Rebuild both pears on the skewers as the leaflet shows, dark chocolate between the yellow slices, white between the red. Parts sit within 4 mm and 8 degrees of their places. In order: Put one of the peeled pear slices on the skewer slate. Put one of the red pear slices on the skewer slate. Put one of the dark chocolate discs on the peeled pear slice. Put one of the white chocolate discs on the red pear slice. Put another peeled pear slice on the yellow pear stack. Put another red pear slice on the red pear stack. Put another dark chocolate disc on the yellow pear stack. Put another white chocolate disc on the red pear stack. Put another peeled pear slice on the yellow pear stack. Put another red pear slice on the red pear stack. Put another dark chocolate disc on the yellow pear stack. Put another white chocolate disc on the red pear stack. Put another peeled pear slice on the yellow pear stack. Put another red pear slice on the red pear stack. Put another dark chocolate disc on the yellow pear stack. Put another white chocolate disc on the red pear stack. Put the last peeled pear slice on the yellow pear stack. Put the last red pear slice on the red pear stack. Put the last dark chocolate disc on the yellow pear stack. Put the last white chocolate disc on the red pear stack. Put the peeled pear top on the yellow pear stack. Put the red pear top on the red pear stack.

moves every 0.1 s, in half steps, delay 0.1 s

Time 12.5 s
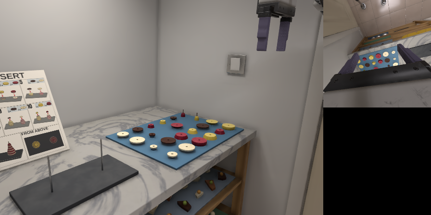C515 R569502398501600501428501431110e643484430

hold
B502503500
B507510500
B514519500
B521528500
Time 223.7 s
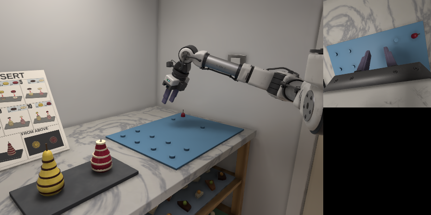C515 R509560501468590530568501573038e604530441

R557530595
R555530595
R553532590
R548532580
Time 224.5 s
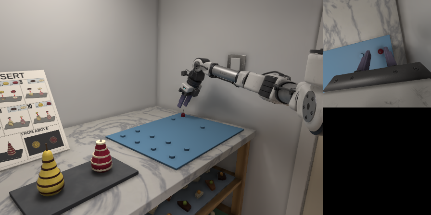C515 R527572533468590529568501573038e597533442

hold
hold
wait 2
R502512502
R502526502
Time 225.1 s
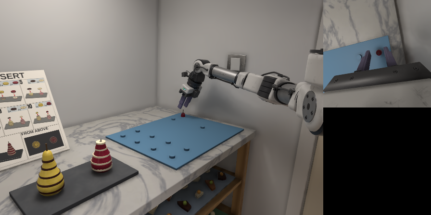C515 R528573534468590530569500573038e596533442

R500538502
R500540502
R500536500
R500528500
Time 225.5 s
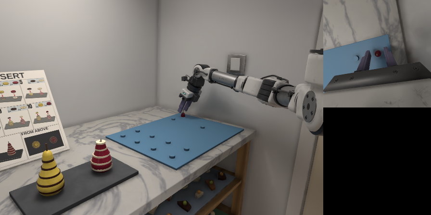C515 R528580534468590530569500573038e596536441

R500518500
R500510500
hold
hold
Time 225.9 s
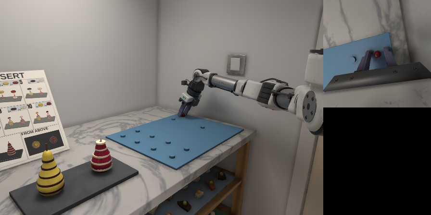C515 R528584534468590530569500573038e596539441

R500500500500500500479
hold
hold
hold
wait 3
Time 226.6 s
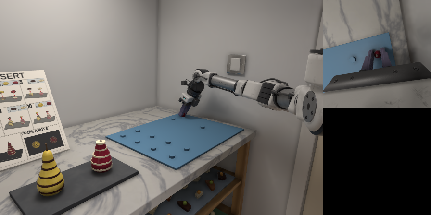C515 R528584534468590530569500573020e596539441

hold
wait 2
R497486492
R490472479
R476458452
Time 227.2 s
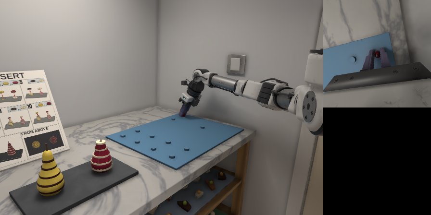C515 R528583534468590530569500573018e597538441

R461456429
R453458410
R447462404e529496494
R448466400e520498496
